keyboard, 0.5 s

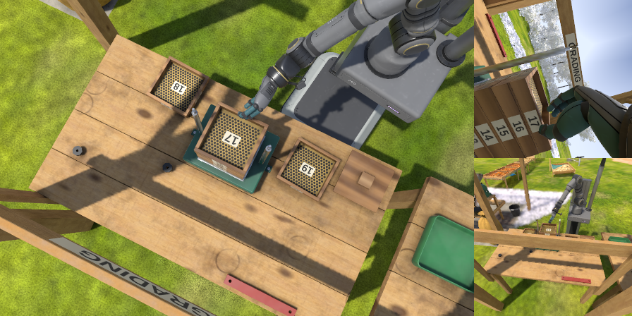R 37 1025 288, -62 76 -17, -33 -46 -82, 25, tips 12 20 105, 18 58 105, 4 58 106. Base. Camera 1276, 1 99 15, 100 -1 0

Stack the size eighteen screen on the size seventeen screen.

-
